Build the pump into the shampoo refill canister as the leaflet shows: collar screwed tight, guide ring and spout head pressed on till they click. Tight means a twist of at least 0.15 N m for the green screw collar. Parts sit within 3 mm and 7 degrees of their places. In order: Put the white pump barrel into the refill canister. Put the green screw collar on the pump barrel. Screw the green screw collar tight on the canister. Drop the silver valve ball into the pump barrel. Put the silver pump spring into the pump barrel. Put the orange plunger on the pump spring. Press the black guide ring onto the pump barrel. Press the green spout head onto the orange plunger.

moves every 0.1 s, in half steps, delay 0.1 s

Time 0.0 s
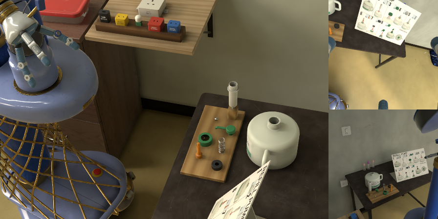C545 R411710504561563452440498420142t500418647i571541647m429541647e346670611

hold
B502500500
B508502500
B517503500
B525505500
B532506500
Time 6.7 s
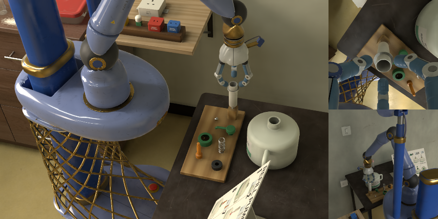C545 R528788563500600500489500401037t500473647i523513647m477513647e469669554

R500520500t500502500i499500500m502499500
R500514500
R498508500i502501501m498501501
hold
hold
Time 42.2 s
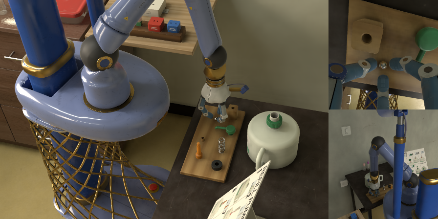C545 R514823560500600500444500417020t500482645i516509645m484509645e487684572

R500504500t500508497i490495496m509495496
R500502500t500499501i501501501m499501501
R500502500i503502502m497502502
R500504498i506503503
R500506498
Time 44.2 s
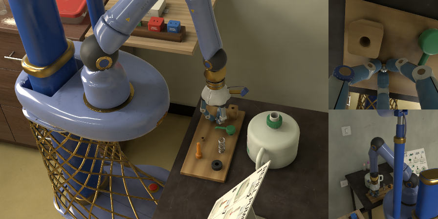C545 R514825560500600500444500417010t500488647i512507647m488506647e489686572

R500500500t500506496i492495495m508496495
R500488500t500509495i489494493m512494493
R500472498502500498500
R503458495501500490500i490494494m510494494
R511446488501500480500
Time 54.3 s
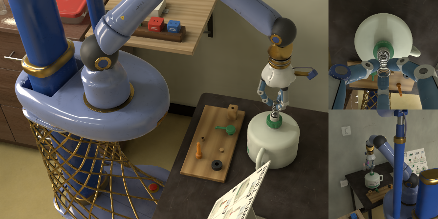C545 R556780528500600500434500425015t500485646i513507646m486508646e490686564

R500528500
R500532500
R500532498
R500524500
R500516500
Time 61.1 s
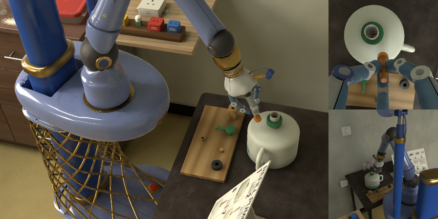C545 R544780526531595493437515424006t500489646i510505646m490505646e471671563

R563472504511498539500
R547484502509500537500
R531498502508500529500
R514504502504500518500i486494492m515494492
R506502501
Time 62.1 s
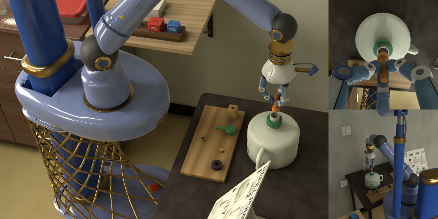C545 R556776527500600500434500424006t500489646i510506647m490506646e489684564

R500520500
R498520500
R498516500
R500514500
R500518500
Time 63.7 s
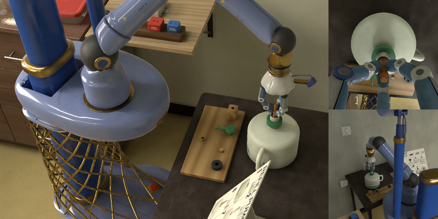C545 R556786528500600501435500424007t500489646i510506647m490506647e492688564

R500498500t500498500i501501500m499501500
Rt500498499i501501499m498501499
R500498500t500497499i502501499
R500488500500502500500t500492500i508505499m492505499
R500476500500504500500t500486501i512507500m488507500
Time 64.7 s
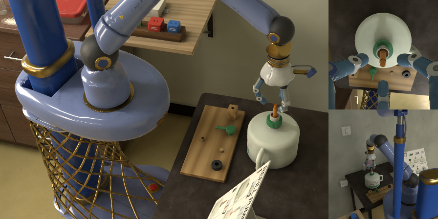C545 R554776527506600499435503424050t500466646i528516646m471516647e483679564

R424510474487500461500
R409532470485500464500
R401548467486500472500
R400564465488500485500
R409574468490500497500
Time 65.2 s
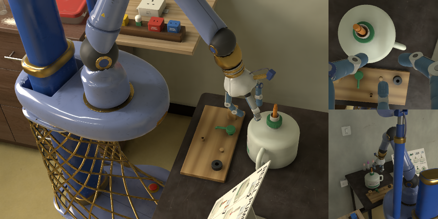C545 R535781520534593490438515423051t500466646i529517646m470517647e463666557

R430568475493500505500
R453556482497500506500
R464552487499500506500
R466552486501500508500
R470560488506500515500
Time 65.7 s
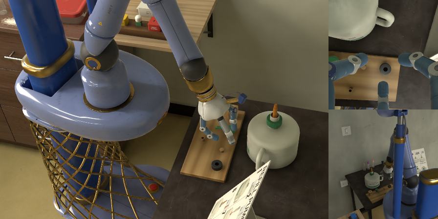C545 R518797513533593485438509422051t500466646i529517646m470517647e463667540

R475574491514500526500
R485572492516498532500
R493558493517498534500
R495542495512500531500
R499528496509500523500
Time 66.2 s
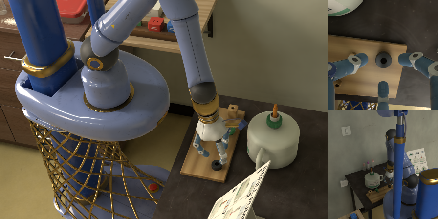C545 R512815511511599496437504423051t500466646i529517646m470517647e484679543

R500514498
R500504498501500504500
hold
hold
R500508500t500502500i499499500m503499499
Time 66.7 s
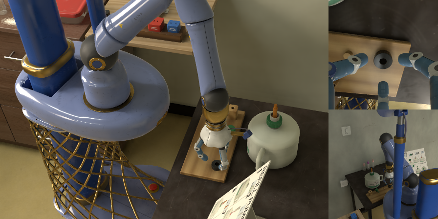C545 R511819511500600500437500423051t500466646i529517646m470517647e491685547

R500518502t500505500i497498500m505497499
R502524502m505497500
R500524500t500505500i497498500
R500522500t500505500i497498500m503498500
R500514498i497498500m504498500
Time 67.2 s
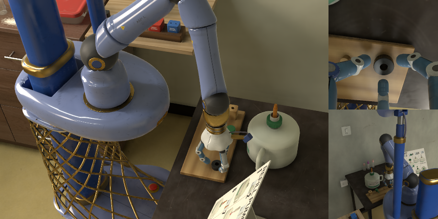C545 R512823511500600500437500423042t500471646i526515646m475514647e493688545

R500508500t500504500i497498500m504498500
R500504500t500504500i497498500m504498500
Rt500504500i497498500m504498500
Rt500504500i497498500m504498500
Rt500501500i500501500m501500500
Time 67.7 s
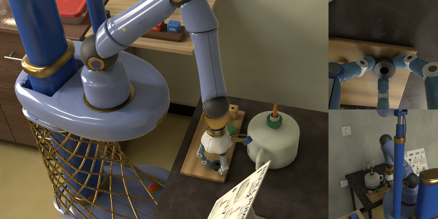C545 R512825511500600500437500423031t500478647i522512646m480512647e494690543

Rt500508497i489494496m511494495
R500500500t500517492i479488489m521487488
R500490500t500523488i472483482m528483481
R500478500500500498500
R505462503497500492500i473485483m527485482
R513450506494500483500
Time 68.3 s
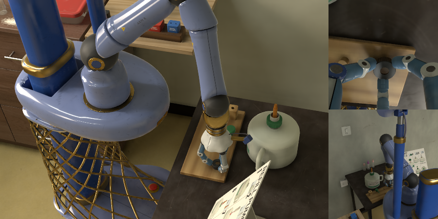C545 R512823511501600500437500423026t500480646i520511645m482510646e493688544

R526438513488500473500
R539428517485500466500
R551416521487500463500
R560412522489500465500
R566416523495500475500
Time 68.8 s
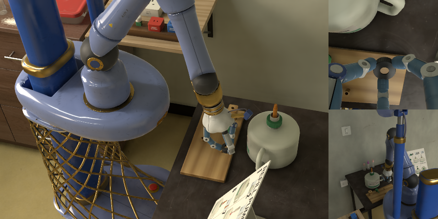C545 R521806514525596490438508422026t500480646i520511645m482510646e475673543

R564422524500500486500
R571420529503498494500
R574420526504498497500
R576424526507498507500
R572432525511500523500
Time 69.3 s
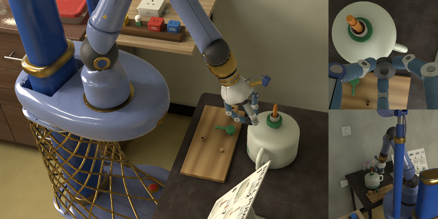C545 R539784521538592490440516422026t500480646i520511645m482510646e467668558

R563444520511500535500
R554458515510500541500
R542474510509500539500
R529490508508500531500
R517502506507500519500
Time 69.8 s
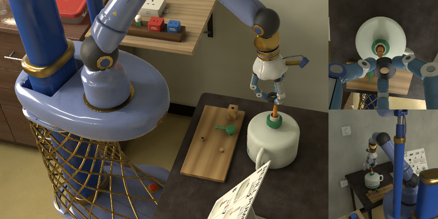C545 R554771527509600498437504423026t500480646i520511645m482510646e482679566

R506504501503500510500
hold
hold
hold
R500508502i473486483m527486483
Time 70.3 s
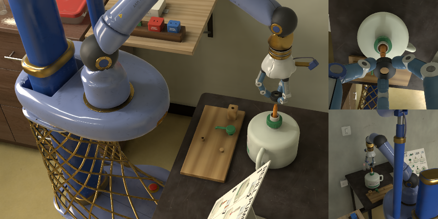C545 R555771527500600500436500423026t500480646i520511645m482510646e488683565

R501516504
R501524504
R500528502
R500528500
R500524500
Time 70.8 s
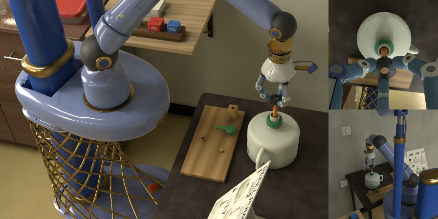C545 R555776528500600500436500423026t500481646i520511645m482511646e490685566

R500522500500500498500
R500524500
R500530500
R502534500
R500532498i472487483
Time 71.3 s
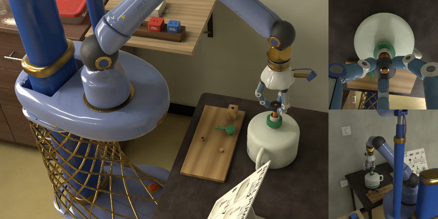C545 R556783528501600500436501423026t500481646i520511645m482511646e491687566

R500528498
R500522500
R500518502
R500514500
R500512500
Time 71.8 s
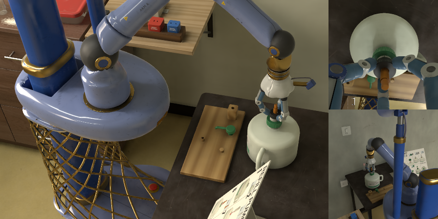C545 R556790528501600500436501423026t500481646i520512645m482511646e494690566

R500512500
R500512500
hold
hold
hold
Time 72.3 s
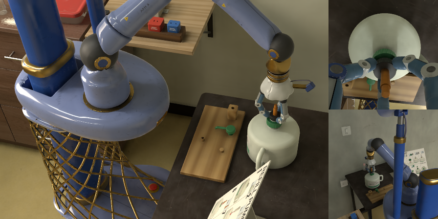C545 R556792528501600500436501423026t500481646i520512645m482511646e494690565

R500508500
R500510500
hold
R500510500
R500512500
hold
R500512500t500520489m528487483
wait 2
Rt500510495i486492493m515493493
Rt500499500i499500500m500499500
R500510500i501500500m499500500
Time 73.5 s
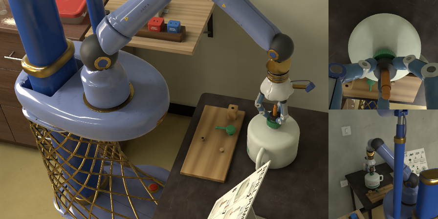C545 R556792528501600500436501423027t500481645i520512645m481511646e495691566

Rt500498500i501500500m499500500
Rt500498500i501501500m499501500
R500504500t500498500i501501500m498501501
R500494500t500491501i507504501m492505502
R500480498t500491501i509505501m490506502
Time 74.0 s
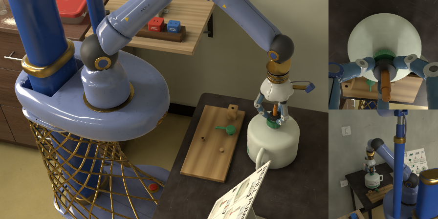C545 R556793528501600500436501423032t500477645i522513645m479512645e495691565

R500460498i507504501m493504501
R500444500i502501500m498501500
R498438502500498498500t500499500i499499500
R492440503499496494500t500499500
R475456511496486482500
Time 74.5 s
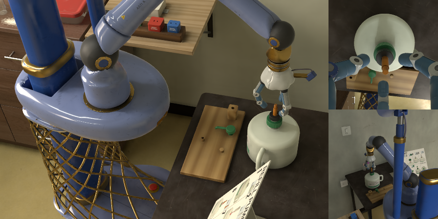C545 R556781528502600500437501422049t500469646i529517646m472516647e490686565

R459478522492476469500
R440506532487464461500
R426532538482454460500
R419556541480448472500
R421574539480444485500
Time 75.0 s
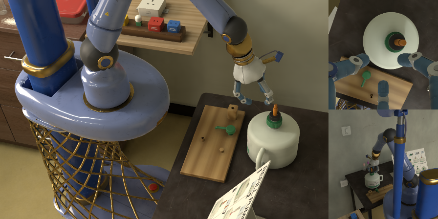C545 R540783537535594495470506405048t500468646i528516646m472516647e464667562

R436580533481446495500
R451578523482452502500
R460576520483454510500
R470578518487450522500
R480580517490446532500
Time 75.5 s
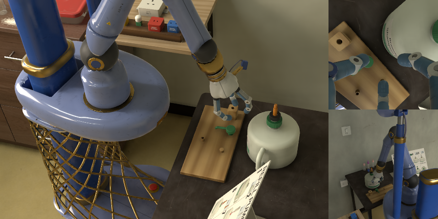C545 R528801543535594496512492401048t500468646i528516646m472516647e468669549

R491572511495450541500
R497558505498458543500
R500538500499470534500
R502524498499480524500
R502512500500492512500
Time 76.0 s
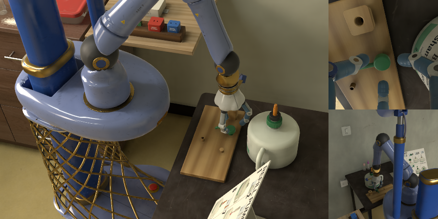C545 R525817545503600500550499413048t500468646i528516646m472516647e487682560

R500504500501498504500
hold
hold
R498508500t500503500i498499500m503498500
R496516499498500498500t500504500i497498500m504498500
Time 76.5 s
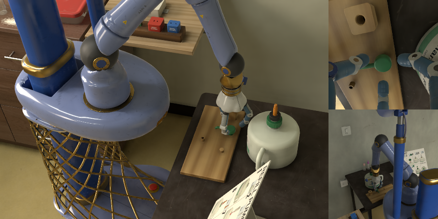C545 R525818545499600501552501414048t500468646i528516646m472516647e489684561

R496518499t500504500m504498500
R498516498t500504500i497498500m504498500
R500514500t500504500i497498500m504497500
R500512500t500504500i497498500m504497500
R500508500t500504500i497498500m504497500
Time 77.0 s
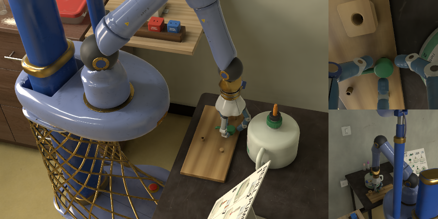C545 R524823544500600500552500414035t500475646i523513646m479512647e492687560

R500506500t500504500i497498500m505498500
Rt500504500i497498500m505498500
Rt500504500i497498500m505498500
Rt500499500i497498500m500500499
Rt500503498i496498498m506497497
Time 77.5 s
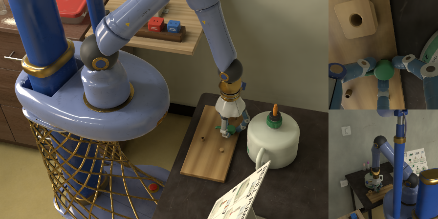C545 R524824544500600500552500414027t500479647i520511646m482510647e493687560

Rt500511495i487493494m515491492
Rt500515493i484491491m519489490
R500496500t500513494
R500488500m517490491
R500474500500500498500
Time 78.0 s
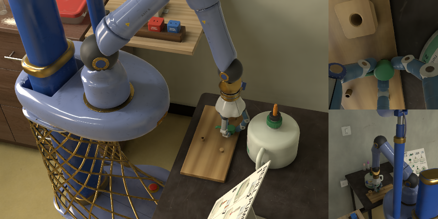C545 R524823544500600500552500414024t500481646i519511645m484509646e492687560

R502458498498502488500
R507442495499504476500
R515426490497506464500
R526412482496508456500
R539400475497510460500
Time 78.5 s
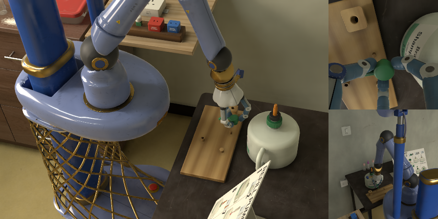C545 R527809543520598498547488413024t500481646i519511645m484509646e481676557

R552392467498512468500
R564392465499512480500t500514494i483490491m519489489
R568400467501512494500t500516492i480489489m521487487
R568412467503512510500t500518491i478488487m523486485
R564424465507512523500
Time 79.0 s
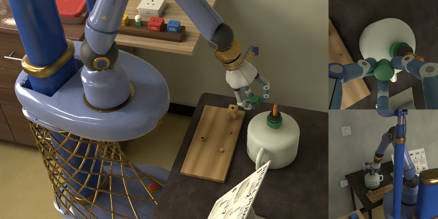C545 R543781534538592494535480408023t500481646i519510645m484509646e464666557

R556438468509512537500m523486486
R547456473508510545500
R536478481508506541500
R525496489506504531500
R511502494504502518500
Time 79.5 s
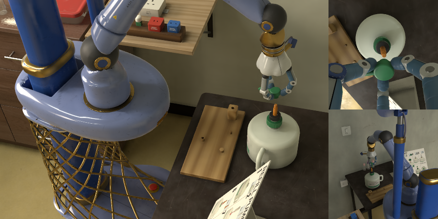C545 R555769528506600499531497405023t500481646i519510645m484509646e480676560

Rt500513495i485491493m516490491
Rt500512495
hold
R500502500t500513494
R500510500
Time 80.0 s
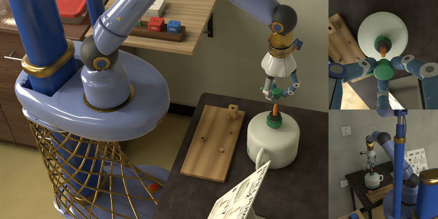C545 R555769527500600500530500405024t500480646i519510646m484509646e485680559

R498518502
R498524502
R498524500
R500520498
R500518500
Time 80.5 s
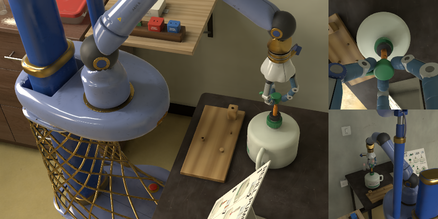C545 R555775527500600500530500405024t500480646i519510646m484509646e487681559

R500516500
R500514500
R500512500
R500514502
R500512502
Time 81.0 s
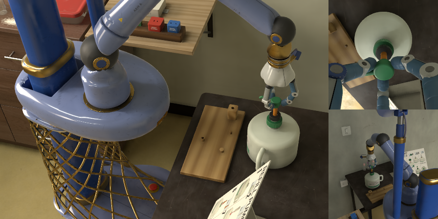C545 R555779528500600500530500405024t500480646i519510646m484509646e488682559

R500510500
R500510500t500515493i482490491m517488490
Rt500517492i480489489m520487488
Rt500518491i478487487m522486486
hold
Rt500514493i483490491m517489490
Rt500505499i494497498m506496498
R500504502t500499500i501500500m499500500
Rt500499500i501501500m499501500
